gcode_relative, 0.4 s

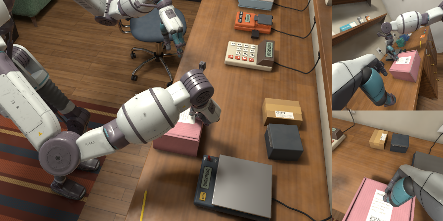R 726 -20 879, -49 31 -81, 86 4 -51, 0, tips 22 46 153, 24 69 156, 9 54 93. L 570 217 971, 18 -15 -97, -73 64 -24, 46, tips 21 -13 154, 21 -103 155, 9 -55 93. Base. Camera 835 -764 1743, -19 63 -75, 96 29 0

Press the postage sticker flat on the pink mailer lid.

T1 G91 G1 X-0.1 Y0.8 Z4.6
T1 M100 (thumb) -0.1 2.2 0.0
T1 M100 (index) 1.9 -13.3 -1.7
T2 G91 G1 X0.2 Y-0.5 Z0.3 A-0.3 B0.3 C-0.1 S46.2
